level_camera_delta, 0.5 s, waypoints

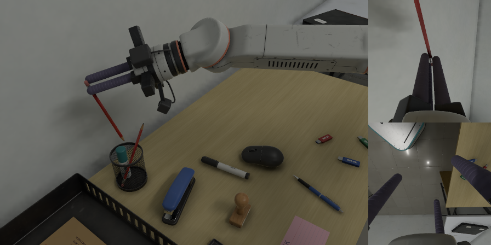R 569 376 418, 0 100 0, -100 0 -8, 116. L -192 310 519, -96 26 -8, 10 6 -99, 12. Camera 614, -3 62 78, 100 5 0

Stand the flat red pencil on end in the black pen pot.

R500500500500500500500 L487503485500500503499
